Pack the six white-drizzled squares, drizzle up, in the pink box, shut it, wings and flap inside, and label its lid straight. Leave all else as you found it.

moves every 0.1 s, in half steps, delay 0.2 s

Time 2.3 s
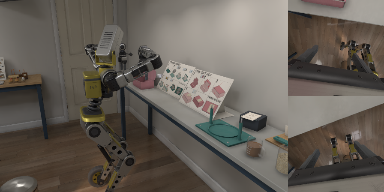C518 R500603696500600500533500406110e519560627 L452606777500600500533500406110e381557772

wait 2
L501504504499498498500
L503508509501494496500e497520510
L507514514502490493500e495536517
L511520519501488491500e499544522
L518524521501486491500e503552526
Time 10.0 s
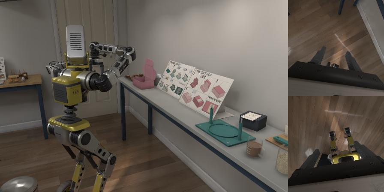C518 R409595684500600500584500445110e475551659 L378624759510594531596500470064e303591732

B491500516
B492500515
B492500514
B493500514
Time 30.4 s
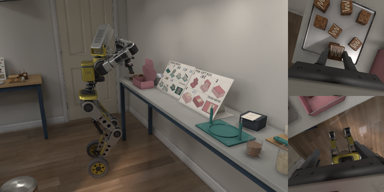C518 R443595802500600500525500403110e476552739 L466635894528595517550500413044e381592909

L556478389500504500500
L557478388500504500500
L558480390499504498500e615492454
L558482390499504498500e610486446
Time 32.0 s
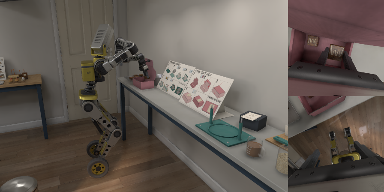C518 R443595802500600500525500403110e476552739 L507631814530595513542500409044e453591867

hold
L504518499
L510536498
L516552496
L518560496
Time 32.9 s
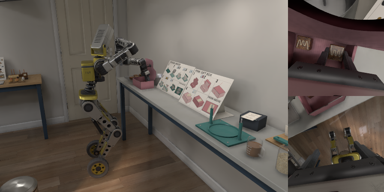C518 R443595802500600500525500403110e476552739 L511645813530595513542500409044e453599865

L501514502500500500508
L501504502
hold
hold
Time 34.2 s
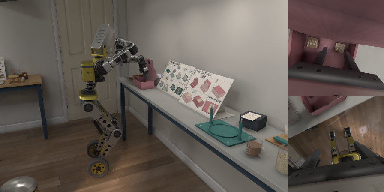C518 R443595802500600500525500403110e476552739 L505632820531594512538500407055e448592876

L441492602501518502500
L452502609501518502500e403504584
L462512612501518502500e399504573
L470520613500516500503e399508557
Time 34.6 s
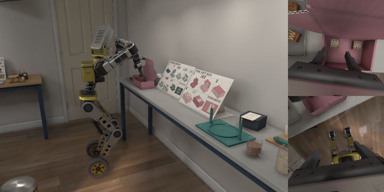C518 R443595802500600500525500403110e476552739 L491629841532594508526500403060e429593895

L480530611500516500500e404514545
L489532610500516500500e414508533
L492532603501514502500
L493528587501512502500
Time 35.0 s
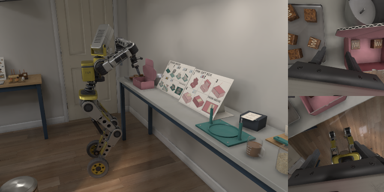C518 R443595802500600500525500403110e476551739 L486632863533594505515500401063e412594904

L494520561500510500500
L498512537502506499500
L500508519
L499504509500500500500
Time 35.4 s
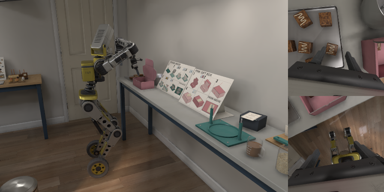C518 R443595802500600500525500403110e476552739 L484638882532595501505499400063e400595908

L499500504
L501500502
hold
hold
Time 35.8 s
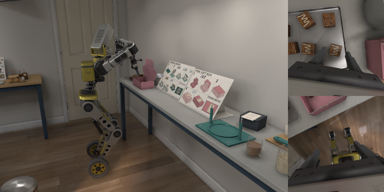C518 R443595802500600500525500403110e476552739 L484639884533595501504500400063e399596908

hold
L501516496500502500500
L502534495500504500500
L502544495
L501544497
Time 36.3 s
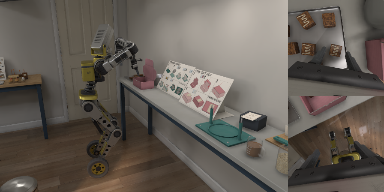C518 R443595802500600500525500403110e476552739 L484641884533595501504500400063e399596908

L500538500
L500528500
L500516500
hold
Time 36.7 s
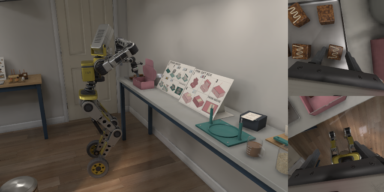C518 R443595802500600500525500403110e476552739 L485650883532595501502500400063e399599908

hold
L500500500500502500476
hold
hold
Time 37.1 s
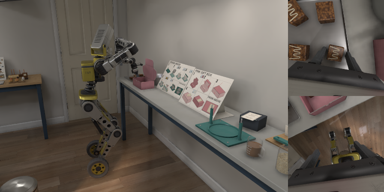C518 R443595802500600500525500403110e476552739 L485652883533595501502500400063e399599908

hold
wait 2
L499474498
L499448492500498500500
L499428467500492500500
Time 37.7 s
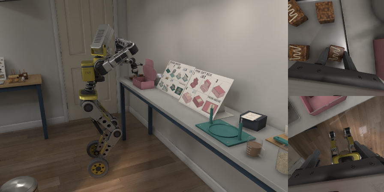C518 R443595802500600500525500403110e476552739 L485652883532595500502500400044e399599908

L498422435500488500500e536478493
L497430408500484500500e557478486
L497442393500480500500e573480478
L507456385501478502500
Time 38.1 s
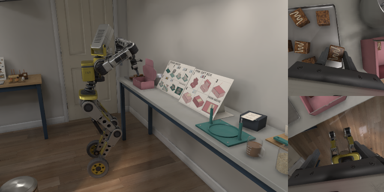C518 R443595802500600500525500403110e476551739 L484638876533594502507500400044e403596907

L521466382500476500500
L539484384498476501500
L552500390498478501500
L558514402500480500500e594494417
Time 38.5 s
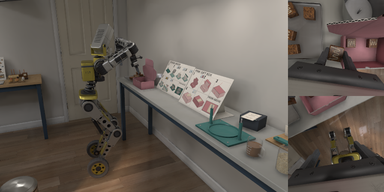C518 R443595802500600500525500403110e476551739 L486627851532594508523500403044e422592900

L559518417499482498500e574494422
L545514441499488498500
L528510465499492498500
L515504484
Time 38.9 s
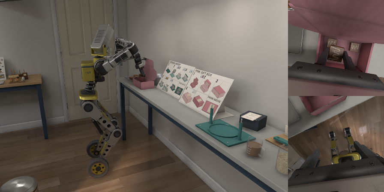C518 R443595802500600500525500403110e476552739 L498629830529595513538501408044e443591882

L506502494
L503502497
hold
hold
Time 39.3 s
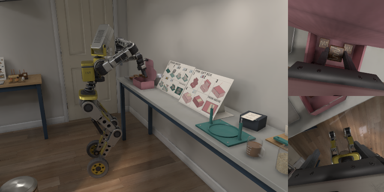C518 R443595802500600500525500403110e476552739 L502630825530595514542500409044e447591877

hold
L504520501
L513540500
L517558500
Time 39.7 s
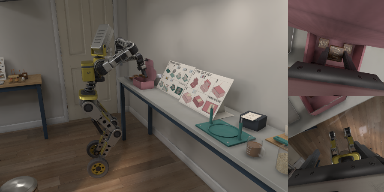C518 R443595802500600500525500403110e476552739 L503632825530595514542500409044e447592876

L517566500
L511562500
L504550501
L501538502
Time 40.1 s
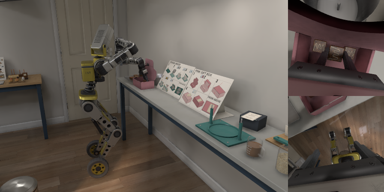C518 R443595802500600500525500403110e476552739 L506646825529595514542500409044e448599875

L501528502500500500510
L501526502501500502508
hold
hold
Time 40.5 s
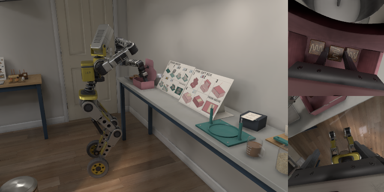C518 R443595802501600500525500403110e476552739 L507649824532594512541497409051e447602876

L498524505
hold
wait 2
L497500503
L495472504e507474495
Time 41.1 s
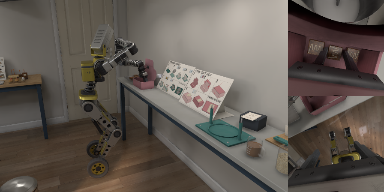C518 R443595802501600500525500403110e476552739 L507649824532594511541496409052e447602876

L487430498
L473402497503498501503
L452410515503494501500
L434430541503490501504
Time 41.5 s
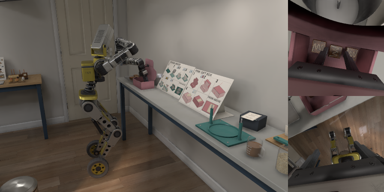C518 R443595802500600500525500403110e476552739 L505642824530595513541499409052e447597876

L428458573500488500500
L435482598500488500500e426490578
L445496613501488502500
L455502618501488502504
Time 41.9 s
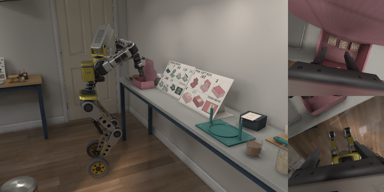C518 R443595802500600500525500403110e476552739 L493626833530594515547500412056e441591885

L471508621499488503500
L486512622499488503500
L505518621500486500500
L522522620502486499503
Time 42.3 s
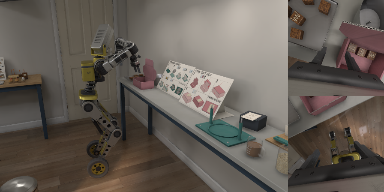C518 R443595802500600500525500403110e476552739 L483627861527595518555500417060e417592903

L538524616502488499500
L546526611500488500500e494502502
L554528608500488500500e511500496
L559526604502490499500
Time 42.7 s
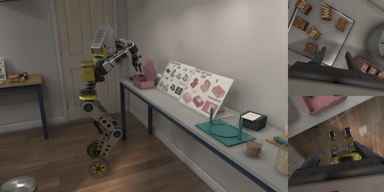C518 R443595802500600500525500403110e476552739 L487631884525595520562500422063e410594905

L555526595502490499500
L549524582502490499500
L536516559
L523510534501496497500
